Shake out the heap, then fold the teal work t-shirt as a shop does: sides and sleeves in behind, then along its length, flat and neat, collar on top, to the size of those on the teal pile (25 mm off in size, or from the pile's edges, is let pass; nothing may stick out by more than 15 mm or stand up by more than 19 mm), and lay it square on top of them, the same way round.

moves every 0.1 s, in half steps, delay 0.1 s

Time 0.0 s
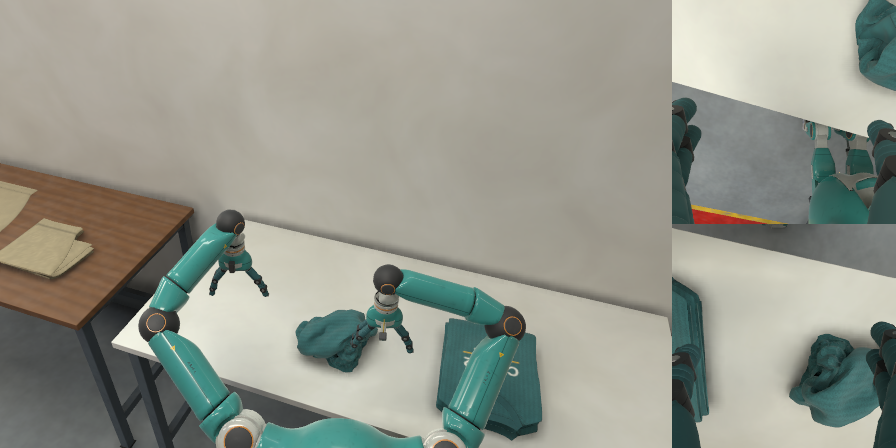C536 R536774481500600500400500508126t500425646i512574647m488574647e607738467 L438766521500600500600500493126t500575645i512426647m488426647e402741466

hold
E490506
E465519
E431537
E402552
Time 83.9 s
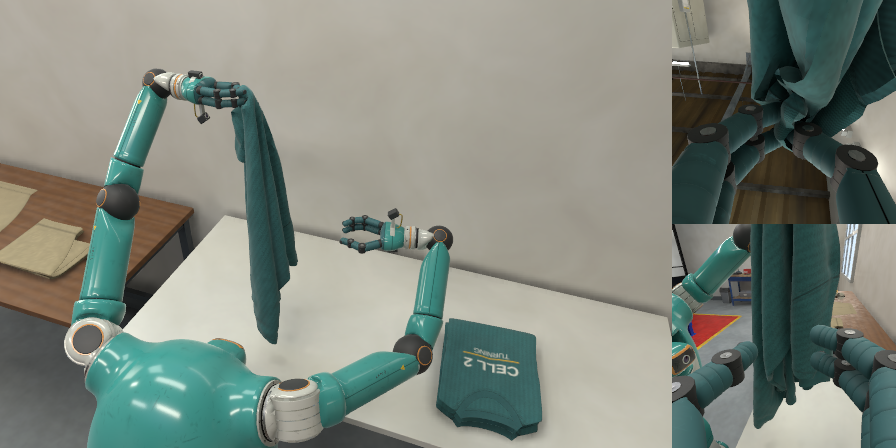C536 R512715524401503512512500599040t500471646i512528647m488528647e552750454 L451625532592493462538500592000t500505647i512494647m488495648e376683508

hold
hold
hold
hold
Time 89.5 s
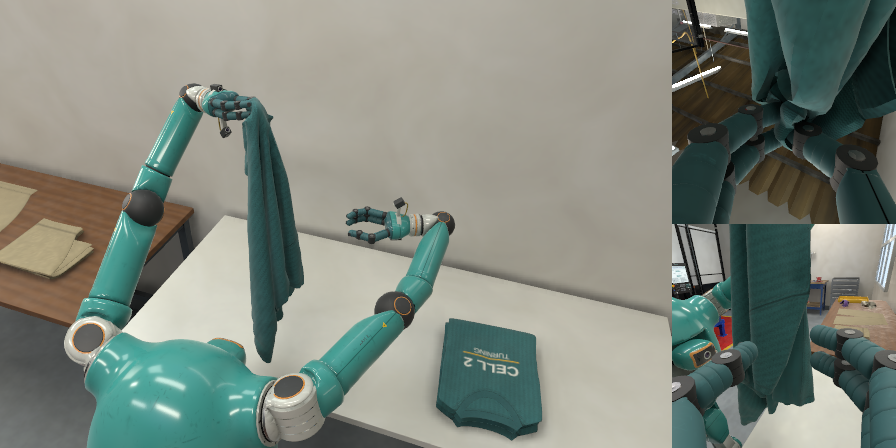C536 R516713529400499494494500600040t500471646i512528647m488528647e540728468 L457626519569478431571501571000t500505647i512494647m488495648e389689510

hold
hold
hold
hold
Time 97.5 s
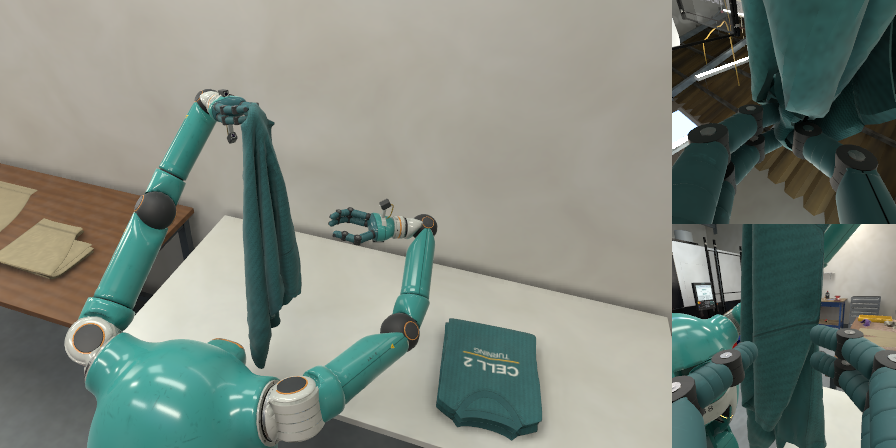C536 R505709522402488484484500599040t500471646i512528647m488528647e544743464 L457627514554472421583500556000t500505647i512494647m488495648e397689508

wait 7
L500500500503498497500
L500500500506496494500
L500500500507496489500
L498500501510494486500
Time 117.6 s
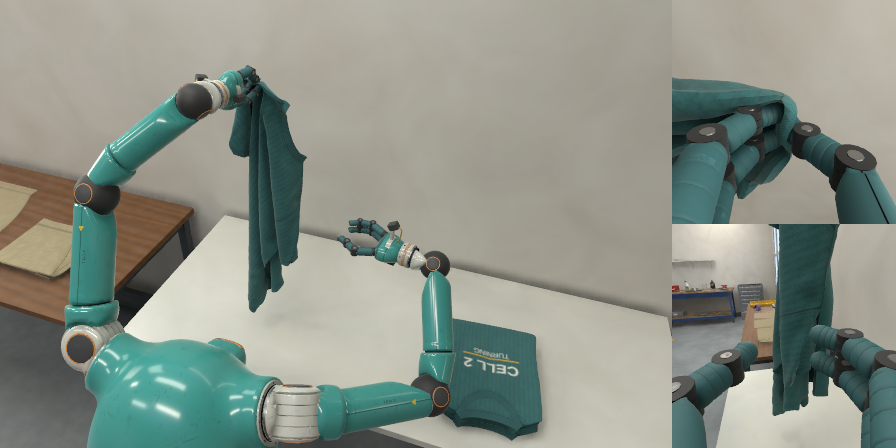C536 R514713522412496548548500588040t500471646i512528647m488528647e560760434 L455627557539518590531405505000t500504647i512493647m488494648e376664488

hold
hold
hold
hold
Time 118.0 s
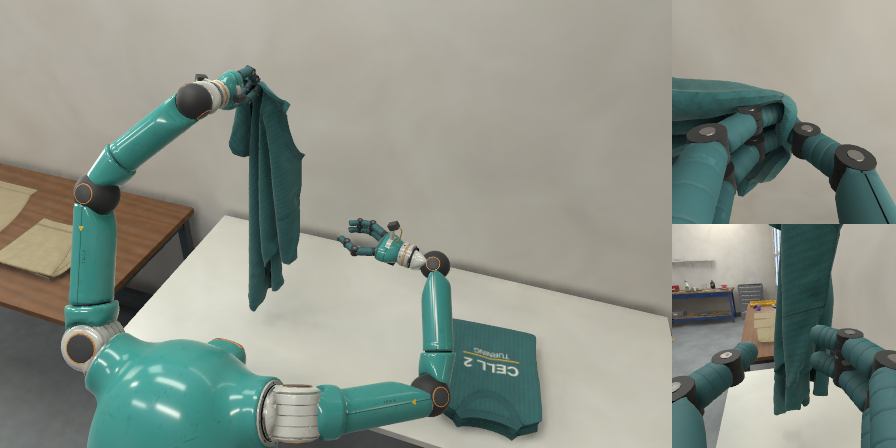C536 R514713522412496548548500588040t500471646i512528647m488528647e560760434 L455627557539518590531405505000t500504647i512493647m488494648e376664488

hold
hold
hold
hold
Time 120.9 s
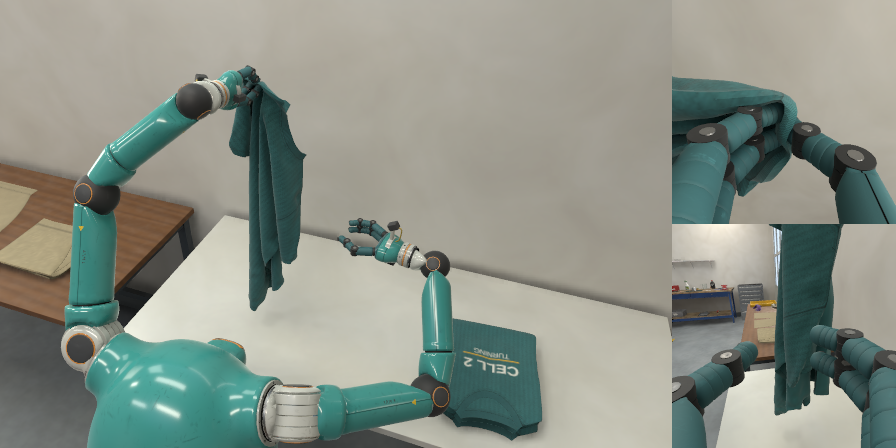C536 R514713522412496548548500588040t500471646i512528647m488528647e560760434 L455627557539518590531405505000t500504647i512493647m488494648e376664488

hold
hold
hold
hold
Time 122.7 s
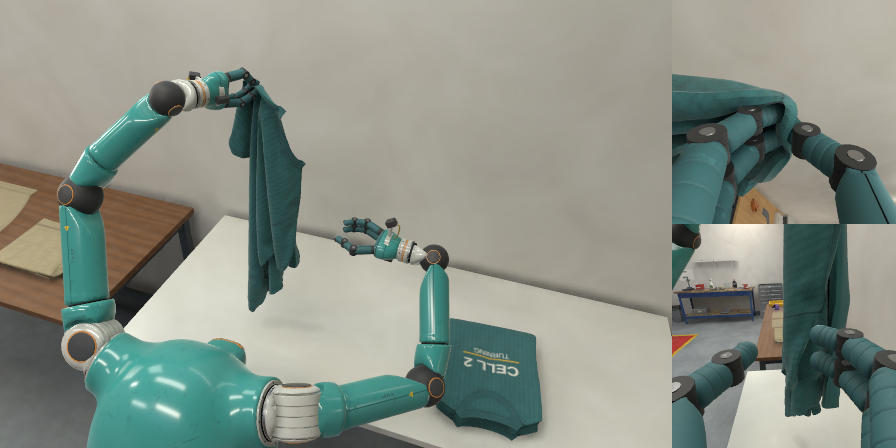C536 R511713521407496537537500593040t500471646i512528647m488528647e558759439 L454627553566516574529405495000t500504647i512493647m488494648e364668493

R494500500500492500500 L498500492500520500500
R494500500500492500500 L498500492500522500500
R493500498500492500500 L499500490500522500500
R494500500500492500500 L498500492501522497500
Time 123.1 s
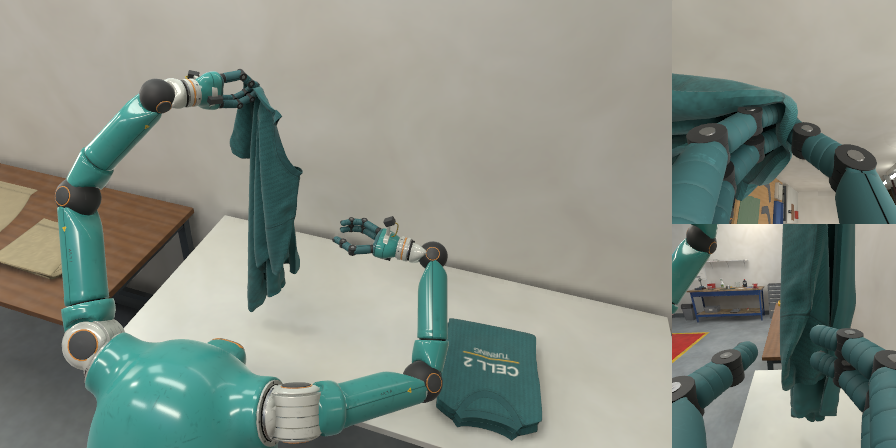C536 R510713521405496531531500595040t500471646i512528647m488528647e557759442 L454628551576516563528404490000t500504647i512493647m488494648e361672496

R496498499500492500500 L497498490501520497500
R494498500500492500500 L498502492500520500500
R493500498500492500500 L499500492500522500500
R494502500500494500500 L499502492502522499500
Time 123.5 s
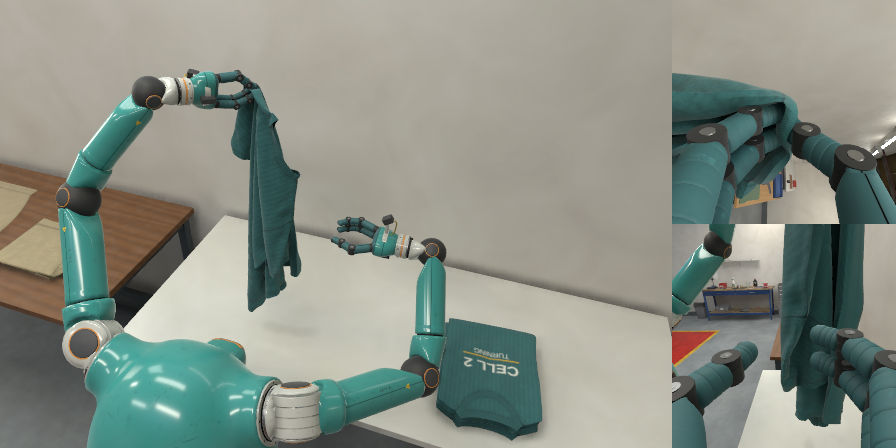C536 R508712521403496525525500597040t500471646i512528647m488528647e555758445 L454628549585515550525404486000t500504647i512493647m488494648e359675499

R494500500500494500500 L499500492501520497500
R494498500500492500500 L499500492501520497500
R493498498500492500500 L499500492500522500500
R493500498500492500500 L498500492500522500500
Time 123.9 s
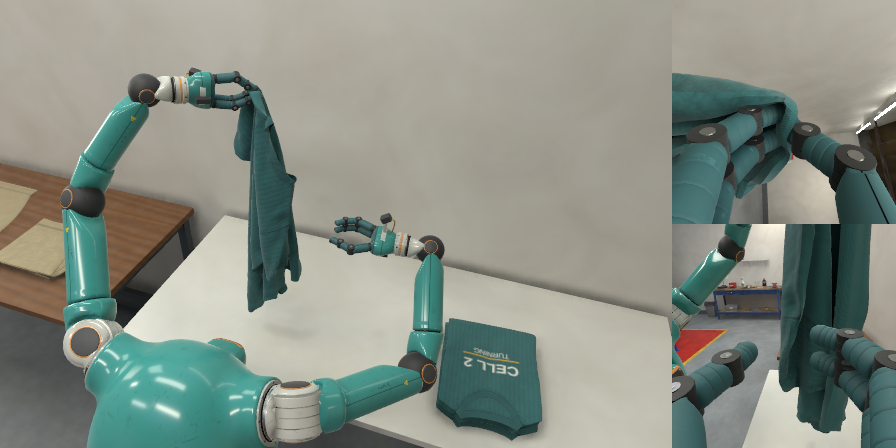C536 R507712520402496520520500598040t500471646i512528647m488528647e554757447 L454628546592513536521404481000t500504647i512493647m488494648e359678502

R494500500500492500500 L499500492502520499500
R494500500500492500500 L499500492501520497500
R494500500500492500500 L499500492499520498500
R496500499499494498500 L498500494500516500500
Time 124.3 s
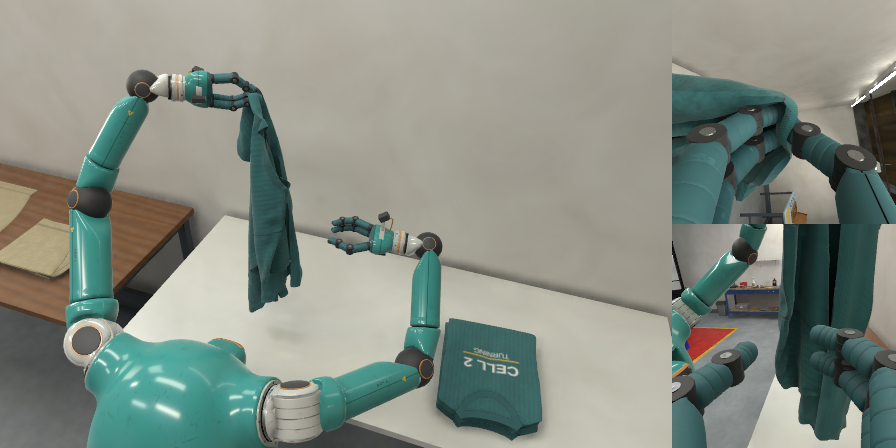C536 R505712520401496514514500599040t500471646i512528647m488528647e553757450 L454628544597513522517404478000t500504647i512494647m488494648e362681505

R497498499500496500500 L499500496500512500500
R497500499 L501500496
L501500497500502500500
R500500500
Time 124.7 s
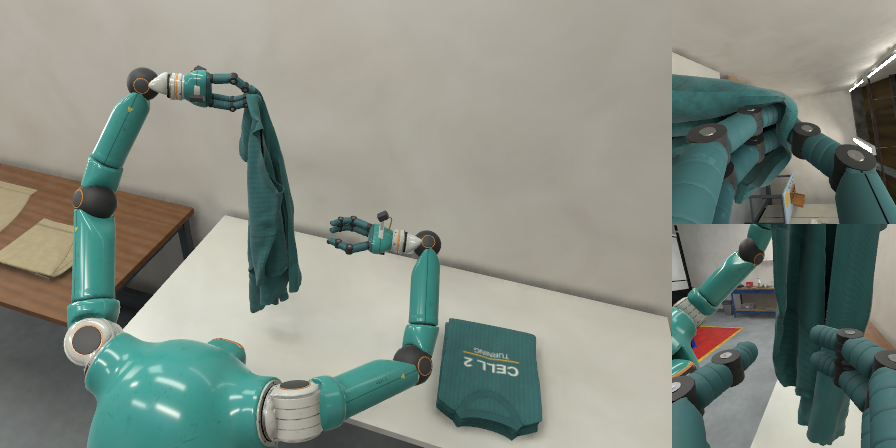C536 R504712520401496512512500599040t500471646i512528647m488528647e552756452 L454628543598513515516404477000t500504647i512493647m488494648e364681506

hold
hold
hold
hold
hold
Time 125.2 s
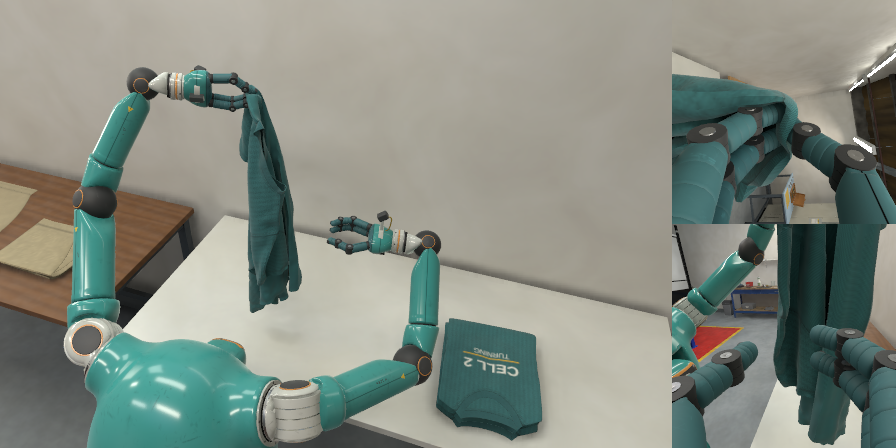C536 R504712520401496512512500599040t500471646i512528647m488528647e552756452 L454628543598513515516404476000t500504647i512493647m488494648e364681506

hold
hold
hold
hold
hold
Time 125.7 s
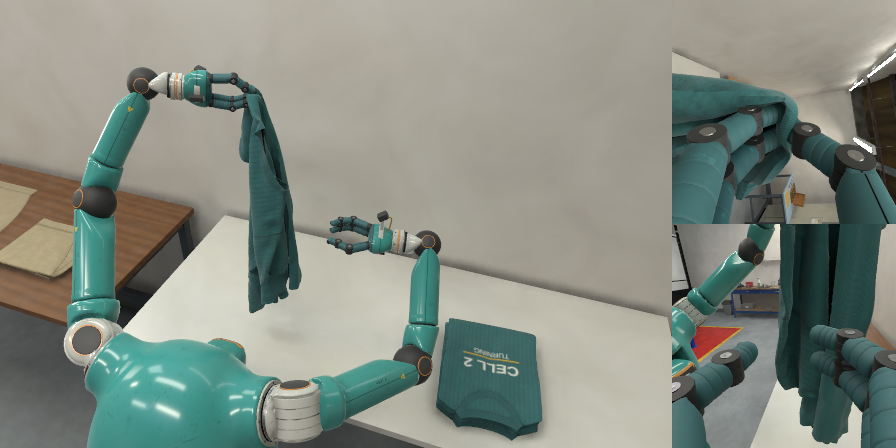C536 R504712520401496512512500599040t500471646i512528647m488528647e552756452 L454628543598513515516404476000t500504647i512493647m488494648e364681506

hold
hold
hold
hold
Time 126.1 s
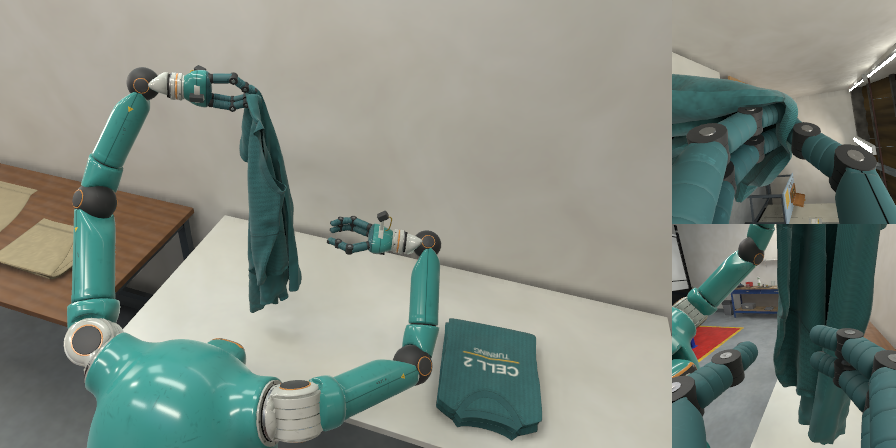C536 R504712520401496512512500599040t500471646i512528647m488528647e552756452 L454628543598513515516404476000t500504647i512493647m488494648e364681506

hold
hold
hold
hold
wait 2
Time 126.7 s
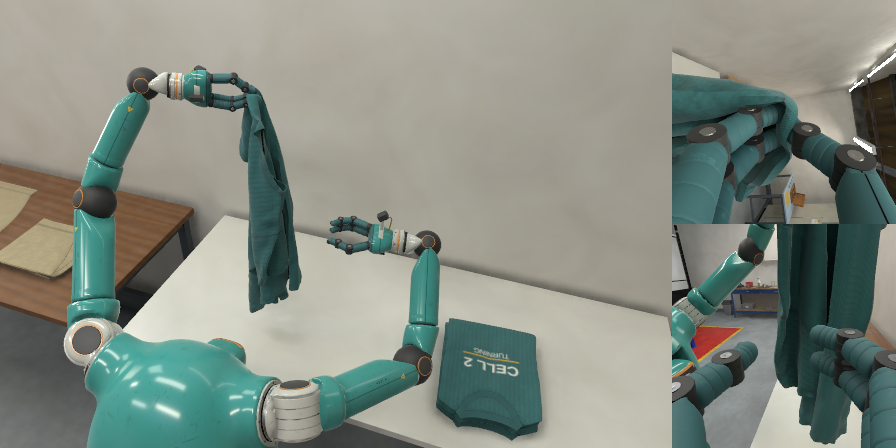C536 R504712520401496512512500599040t500471646i512528647m488528647e552756452 L454628543598513515516404476000t500504647i512493647m488494648e364681506

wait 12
R489498499t500501500m500499500
R475496502499500498500t500508498i500495499m500494499
R461496502499502498500t500504500i500497500m500496500e500498500
R453494503501502497500t500508498i500494499m500493499 L498500501
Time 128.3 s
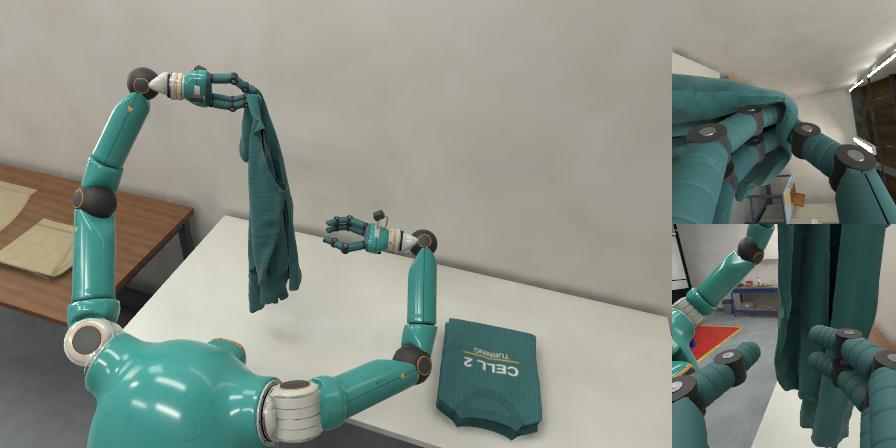C536 R501712520401497512512500599034t500475645i512526646m488526646e551756452 L454628543598513515516404476000t500504647i512493647m488494648e364681506

R451496503499502498500t500516495i500487497m500487496
R449496504499502498500t500498500i500500501m500501500
R449496506t500493502m500504501 L500500500
R449496506499502498500i500506502
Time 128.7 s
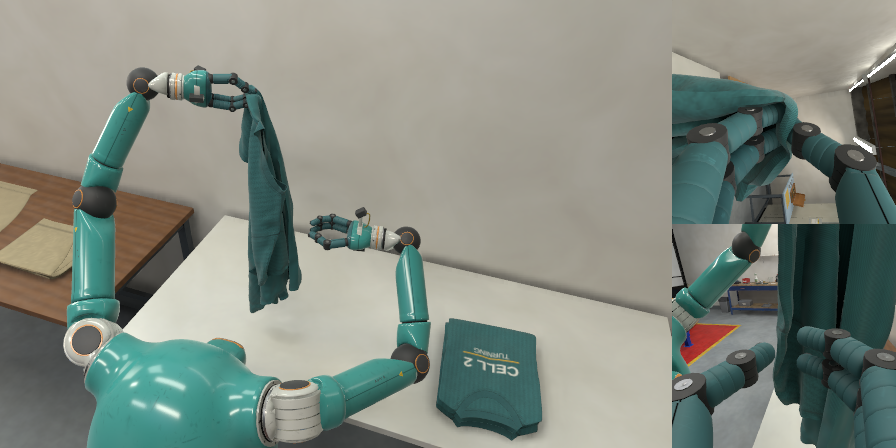C536 R490711521401499513513500599021t500481643i512520646m488519645e551757453 L453628544598513515516404476000t500504647i512493647m488494648e364681506

R449498504499504498500
R449498504
R449500506
R450500508
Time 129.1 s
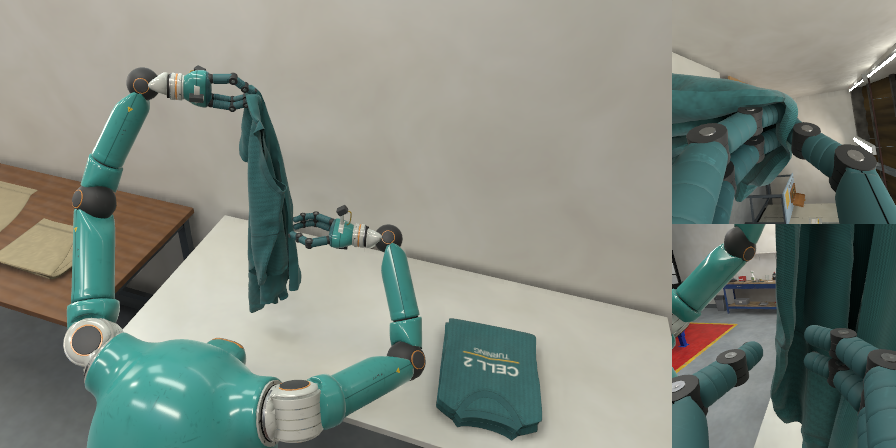C536 R479710522401500515515500599031t500475645i512524647m488523646e548757455 L453628543598513515516404476000t500504647i512493647m488494648e364681506

R448500508
R450500508
R460500507
R472500505e496494508
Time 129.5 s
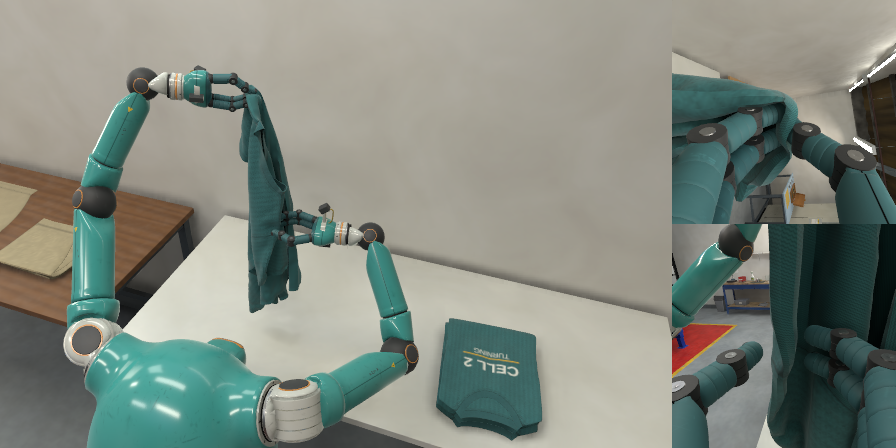C536 R468710524401500515515500599031t500475645i512524647m488523646e545758460 L453628543598513515516404476000t500504647i512493647m488494648e364681506

R486500502
hold
hold
hold
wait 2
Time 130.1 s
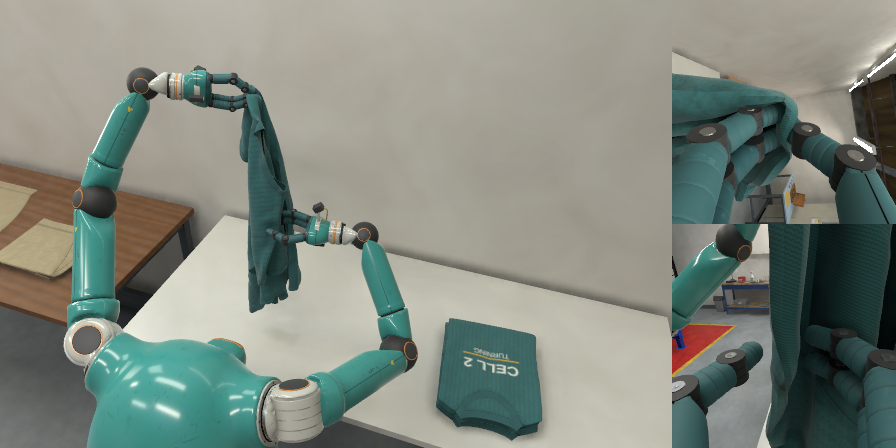C536 R465710524401500515515500599031t500475645i512524647m488523646e544757461 L453628543598513515516404476000t500504647i512493647m488494648e364681506

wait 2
R496500499
R492500501
R490498501
R492498501
R494500502
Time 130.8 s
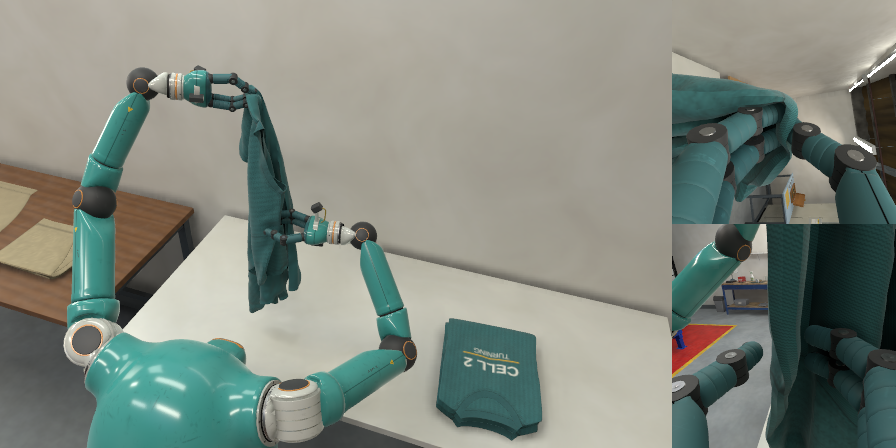C536 R464710525401500515515500599031t500475645i512524647m488523646e544757461 L453628543598513515516404476000t500504647i512493647m488494648e364681506

hold
R500500500
hold
hold
Ri500499499
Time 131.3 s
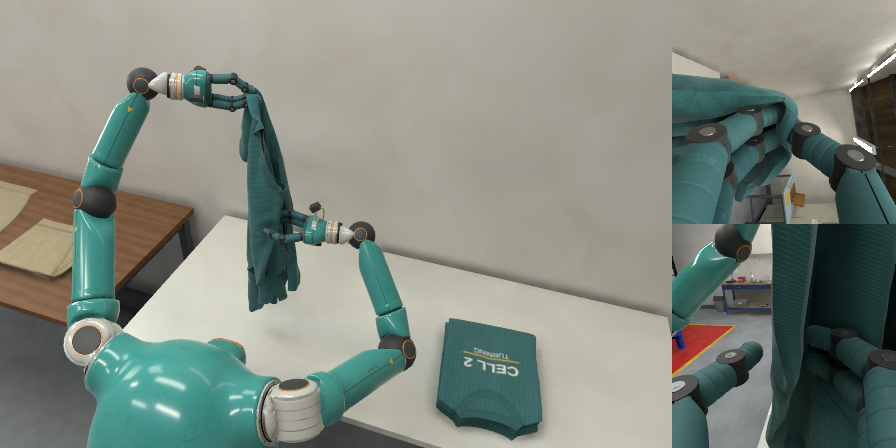C536 R463710525401500515515500599031t500475645i512524647m488523646e544757461 L453628543598513515516404476000t500504647i512493647m488494648e364681506

Rt500504500i500494499m500496500
Ri500495500
Rt500504500m500496500
Rt500504500i500496500m500496500
Rt500504500i500495500m500496500
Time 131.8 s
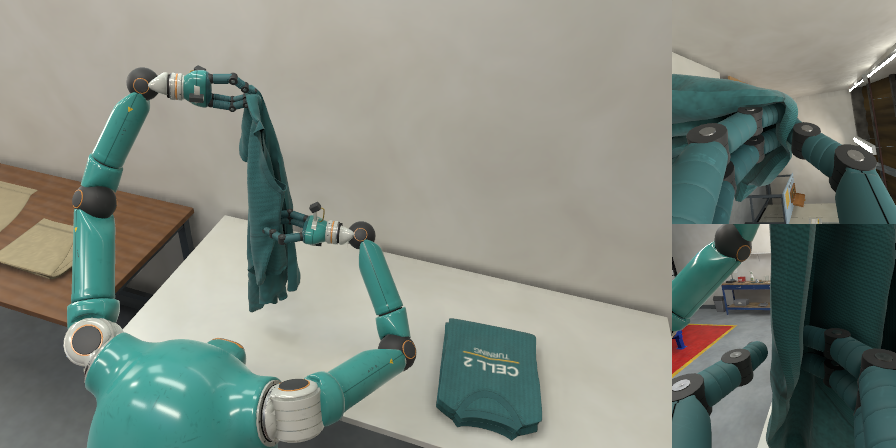C536 R463710525401500515515500599023t500479645i512519647m488519646e544757461 L453628543598513515516404476000t500504647i512493647m488494648e364681506

Rt500504500i500495500m500496500
Rt500504500i500495500m500496500
Rt500504500i500495500m500496500
Rt500504500i500495500m500496500
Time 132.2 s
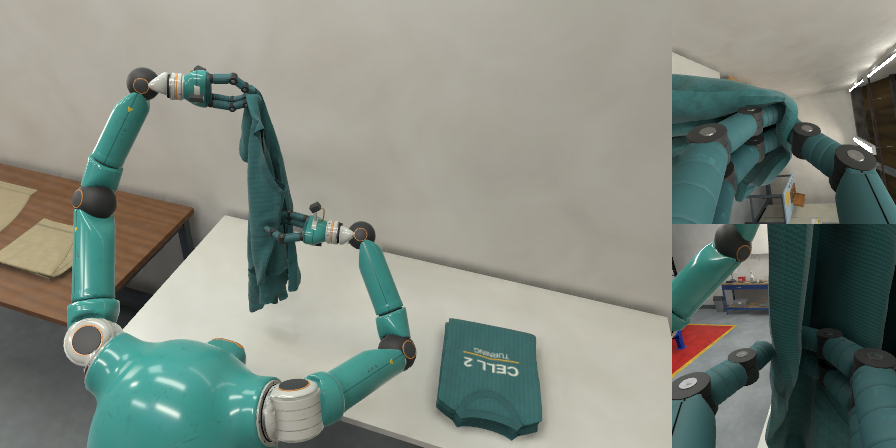C536 R463710525401500515515500599013t500484645i512513647m488515646e544757461 L453628543598513515516404476000t500504647i512493647m488494648e364681506

Rt500504500i500495500m500496500
Rt500504500i500495500m500496500
Rt500504500i500495500m500496500
Rt500504500i500495500m500496500
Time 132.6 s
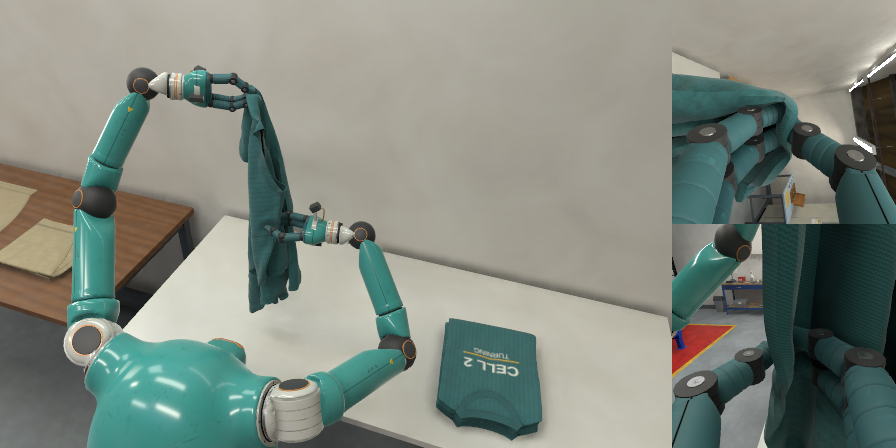C536 R463710525401500515515500599003t500489645i512507647m488510646e544757461 L453628543598513515516404476000t500504647i512493647m488494648e364681506

Rt500504500i500495500m500495500
Rt500505500i500494500m500495500
Rt500506500m500495500
Rt500502499m500494499
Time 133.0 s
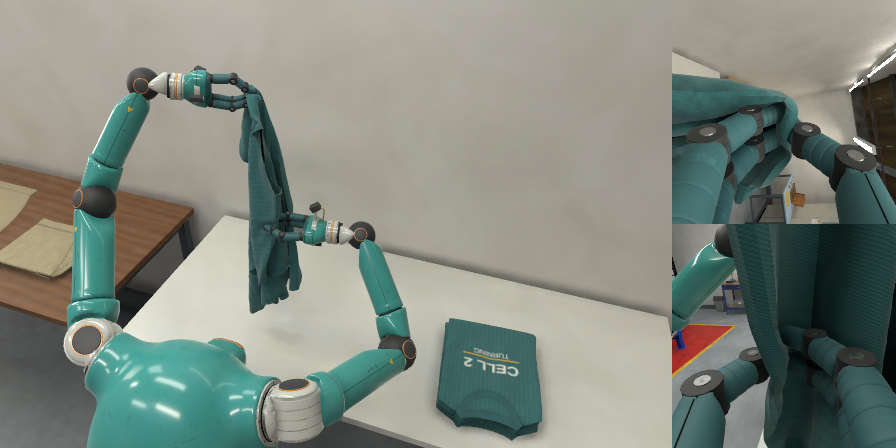C536 R463710525401500515515500599000t500491647i512505648m488507647e544757461 L453628543598513515516404476000t500504647i512493647m488494648e364681506

Rt500504498i500495498m500497499
Rt500511495i500490495m500493497
Rt500517493i500486493m500490495
Rt500519491i500484492m500487494
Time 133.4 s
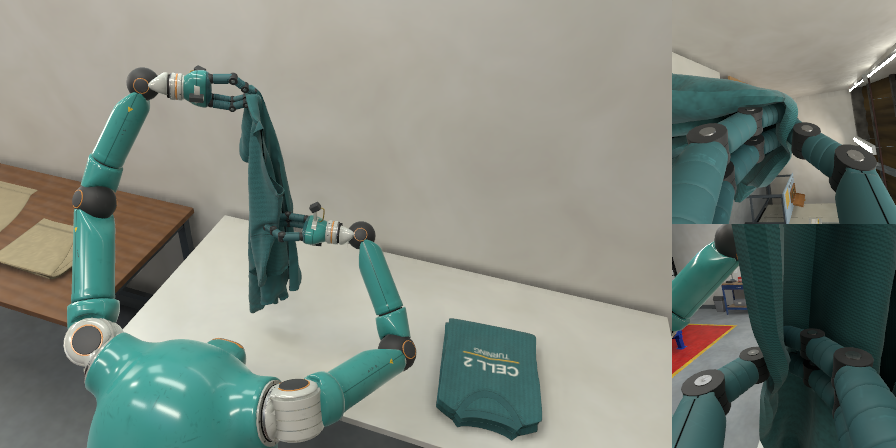C536 R463710525401500515515500599000t500491647i512504648m488505647e544757461 L453628543598513515516404476000t500504647i512493647m488494648e364681506

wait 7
R502500499
R509496501503504497500 L499500503498498501500
R518492503506510494500 L496502508496494501500
R528488501510516492500 L493502511494490502500
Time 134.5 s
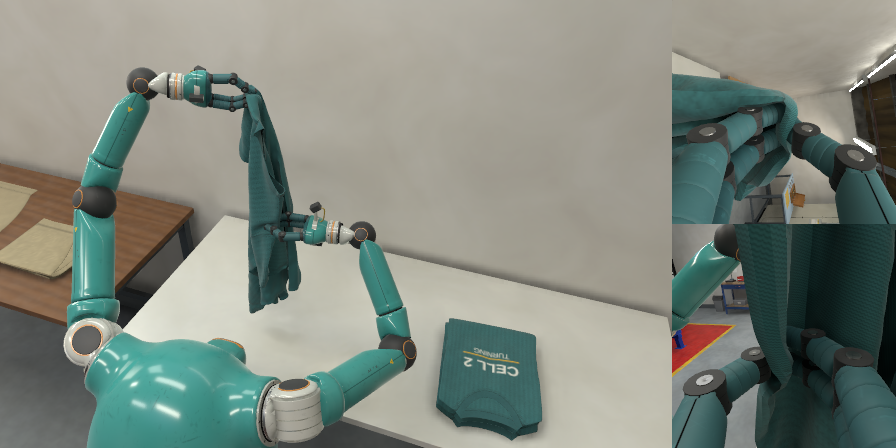C536 R464710525401501516516499599000t500491647i512504648m488504647e544756461 L453628544598513515516404477000t500504647i512493647m488494648e364681506

R534484502514520491500 L490504514492486501500
R537480503515522489500 L490504516492484501500
R537480505515522487500 L489506518492484502500
R537478505515522489500 L490506516490486503500
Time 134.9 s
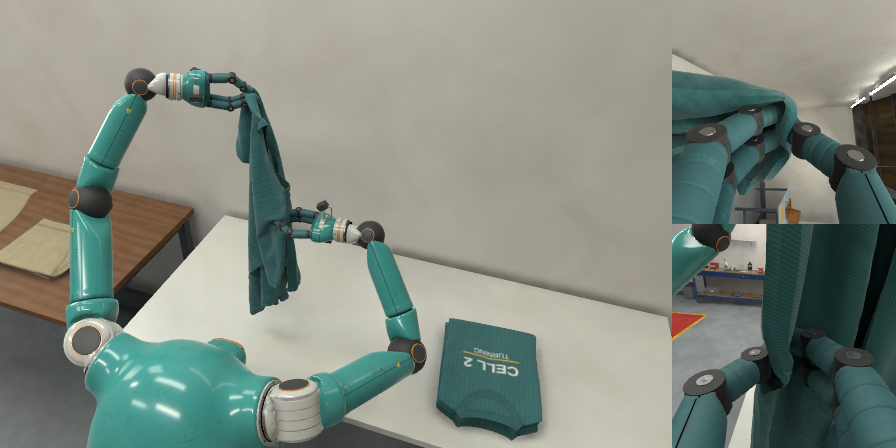C536 R471707526405505530529488595000t500492647i512504648m488504647e550752456 L451629547596515524519403484000t500504647i512493647m488494648e362681505

R537476505513522489500 L490506516490486503500
R535476505513522489500 L490504516492486501500
R535474505515522489500 L490506516492484501500
R533474506515520487500 L488508516492484502500
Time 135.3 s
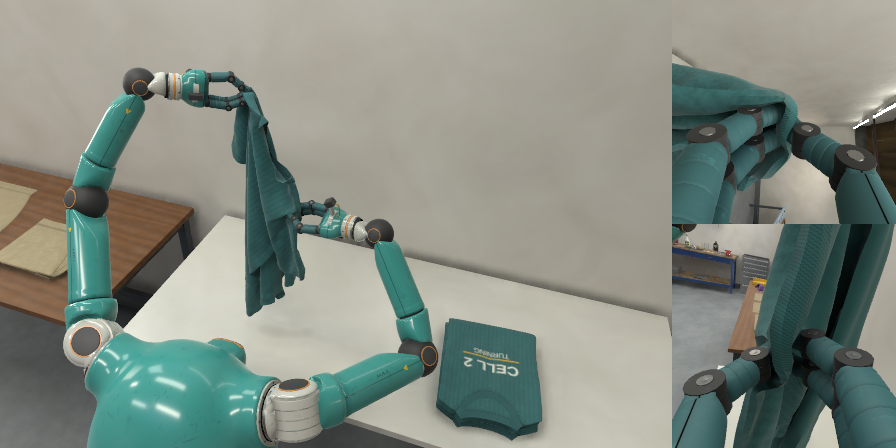C536 R479702527412509546543476587000t500492646i512504648m488504647e555747450 L449630551593518532522403492000t500504647i512493647m488494648e360679503

R534474508514520485500 L488506514492486502500
R536472507512520484500 L490506514492486501500
R536468507511518482500 L490510516492486501500
R536466507510518480500 L488510514492486501500
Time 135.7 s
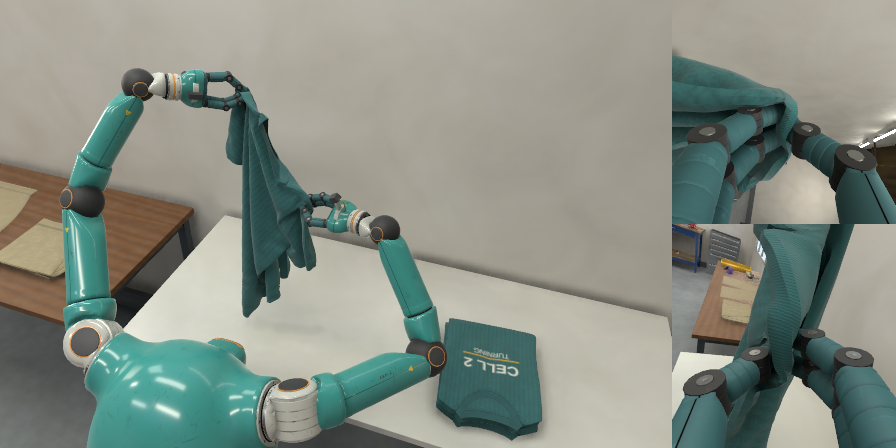C536 R487696529421513560552462577000t500492646i512504648m488504647e558740446 L447632554588522541523403501000t500504647i512493647m488494648e359678502

R534466508508518479500 L486510515492486501500
R534462508508518480500 L488510514492486501500
R534462508510516480500 L488510514492486501500
R534462508510516478500 L488510514492488501500
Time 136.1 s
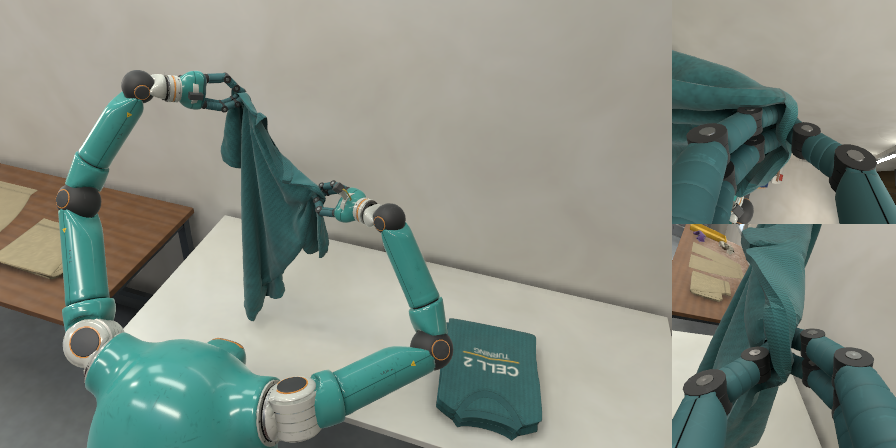C536 R495689531432520570554449567000t500492646i512504648m488504647e559731443 L444634558584525549523403509000t500504647i512493647m488494648e357678501

R532460508510518478500 L488510514492488501500
R530458509510518480500 L488512514492486501500
R526458510510518480500 L488510514492486501500
R522458510510518480500 L490510514492486501500
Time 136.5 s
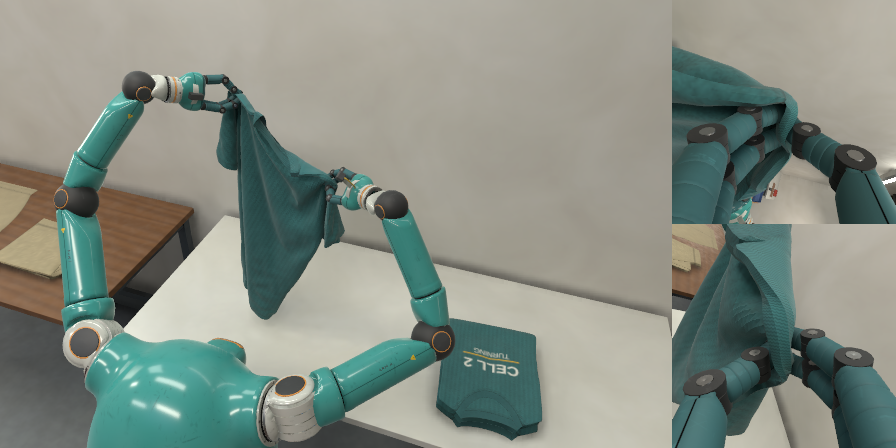C536 R503680534445524580552436556000t500492646i512504648m488504647e558722443 L441637561578528555522404518000t500504647i512493647m488494648e356677500

R521458512508518480500 L490512514494486500500
R519460513503516478500 L492512513494484500500
R517458513499516477500 L492510513491484499500
R515458514499518477500 L491510511491484499500
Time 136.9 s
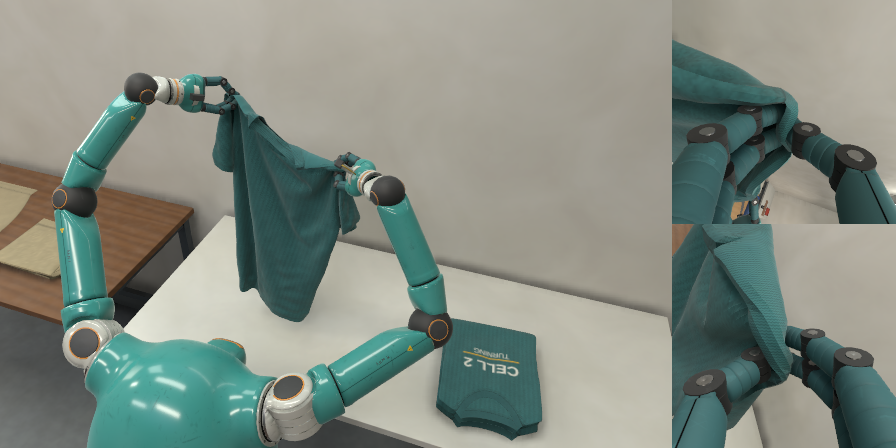C536 R508671536460528587547425546000t500492646i512504648m488504647e556713444 L439640564572532562520405525000t500504647i512493647m488494648e356676499

R515458514499518477500 L490512514491482499500
R514456512497518478500 L492512513491482497500
R513454513497518478500 L494510513493484498500
R511454515499518477500 L494512513493484498500e504490492
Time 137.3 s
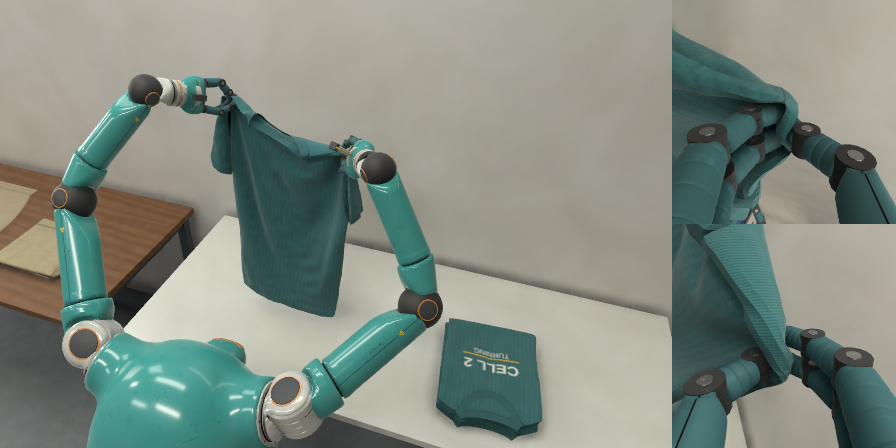C536 R511662539476535591539418542000t500492646i512504648m488504647e549702448 L437642567564535568515407534000t500504647i512493647m488494648e356675499

R509456516499516477500 L494512513491482499500
R509454514497516478500 L493510511491482499500
R507456515497518478500 L495512512491484499500
R504464513498514482500 L495510510493488498500
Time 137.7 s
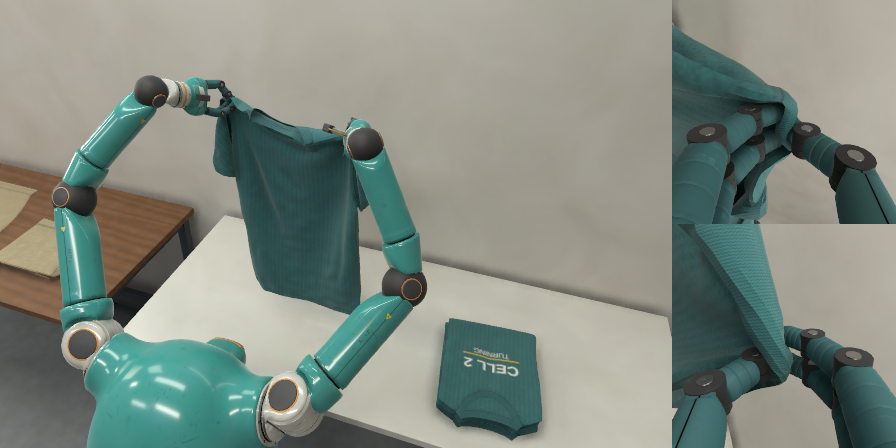C536 R514653543494540592529413540000t500492646i512504648m488504647e540691451 L435645570556539573509409541000t500504647i512493647m488494648e358674497

R503474510500510487500 L496506508495490497500
R501486504500506494500 L497504503
R500494500
L500500500
